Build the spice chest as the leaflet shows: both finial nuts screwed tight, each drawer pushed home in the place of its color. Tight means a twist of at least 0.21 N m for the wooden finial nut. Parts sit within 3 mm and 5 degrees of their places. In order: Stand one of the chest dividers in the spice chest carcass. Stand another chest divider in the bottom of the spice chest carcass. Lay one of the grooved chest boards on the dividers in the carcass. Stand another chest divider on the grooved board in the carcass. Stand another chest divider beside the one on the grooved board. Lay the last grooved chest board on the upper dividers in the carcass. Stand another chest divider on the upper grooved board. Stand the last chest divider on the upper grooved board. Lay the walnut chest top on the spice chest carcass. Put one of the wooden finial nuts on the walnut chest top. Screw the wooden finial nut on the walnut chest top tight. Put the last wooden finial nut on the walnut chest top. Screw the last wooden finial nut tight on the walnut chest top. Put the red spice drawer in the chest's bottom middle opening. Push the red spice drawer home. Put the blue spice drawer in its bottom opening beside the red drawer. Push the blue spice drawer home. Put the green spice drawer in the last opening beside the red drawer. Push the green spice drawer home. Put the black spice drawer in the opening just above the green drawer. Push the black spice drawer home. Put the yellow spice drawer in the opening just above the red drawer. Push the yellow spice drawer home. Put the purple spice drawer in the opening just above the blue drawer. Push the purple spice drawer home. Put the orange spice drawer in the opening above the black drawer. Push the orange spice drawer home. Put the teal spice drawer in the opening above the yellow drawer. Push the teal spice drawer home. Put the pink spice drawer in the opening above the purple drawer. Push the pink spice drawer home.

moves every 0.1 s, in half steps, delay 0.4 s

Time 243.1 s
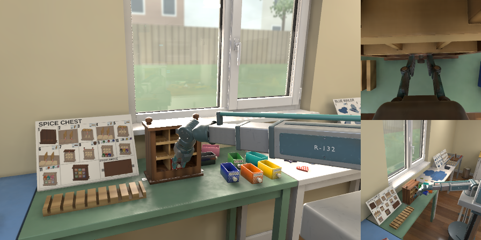C513 R501608506480582553594500535029e531559460

R546470438500502500508
R570470449498506499500
R595474466496512500524
R618476486492516498500
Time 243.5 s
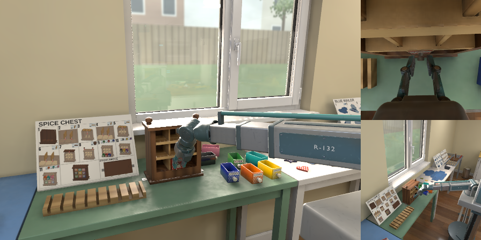C513 R502607503480582553594500535029e532558458

R628480502492516498524
R633486514490518497500
R633490523492518498514
R633496532493516496500
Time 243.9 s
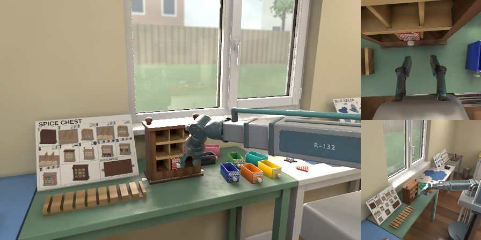C513 R514602496482583553595500531052e541554450

R630504537495512497500
R622520540
R609536538
R583546531
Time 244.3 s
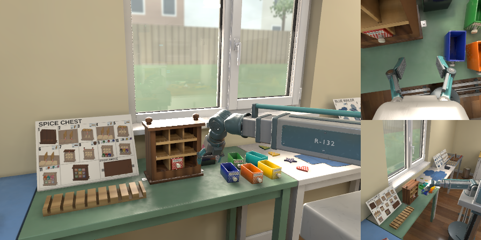C513 R535600498488586550598501522072e557550451

R557550521
R532540512
R515524506
R508512502
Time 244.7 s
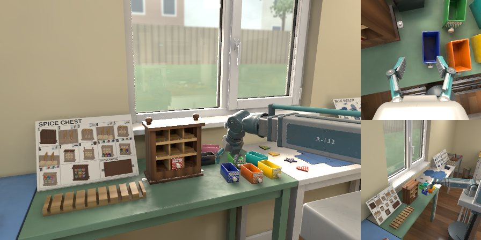C513 R555603504491587549598500518072e573552456

hold
hold
hold
hold
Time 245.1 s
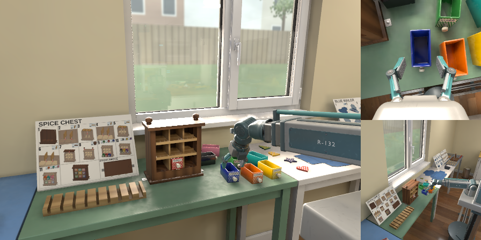C513 R560609506491587549598500518072e579557458

R500518500
R500538500
R500556500
R500560500
R500544500
hold
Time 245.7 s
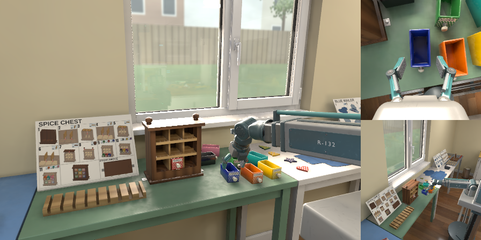C513 R561610506491587549598500518072e579558458

hold
R500502500500500500460
R500500500500500500460
R500500500500500500460
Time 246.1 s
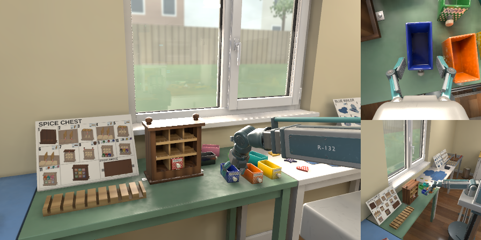C513 R561619506491587549598500518072e579565458

R500500500500500500460
R500500500500500500460
R500500500500500500490
R500500500500500500490
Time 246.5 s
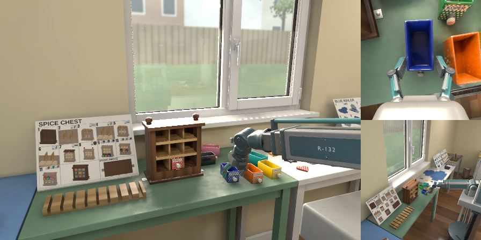C513 R561620506491587549598500518065e579566458

R500500500500500500490
hold
hold
hold
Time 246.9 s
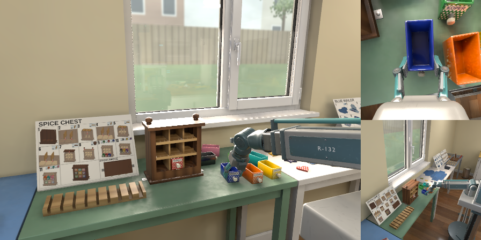C513 R561620506491587549598500518054e579566458

hold
R497480496
R492458494
R479440480
R462434461
R441440441500494500500
R423448427500488500500
R409464420500482500500
R402478421502480501500
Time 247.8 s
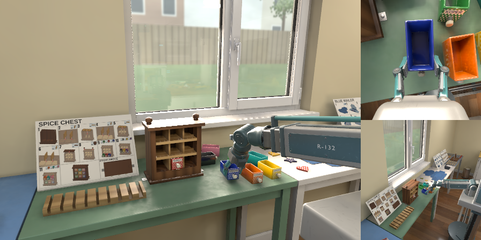C513 R559615505491587549598500518054e578562457

R397492434501478503500
R397502455499480502500
R405506483499486502500
R416508510
